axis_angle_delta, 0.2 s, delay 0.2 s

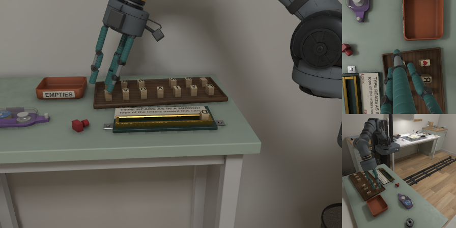R 592 -389 55, 37 7 -93, 61 -77 18, 41. Camera 516 408 342, -11 -89 -43, -99 11 2

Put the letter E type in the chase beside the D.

position: 0.0 0.0 -0.4; rotation: -0.19 -0.74 -0.64 0.2
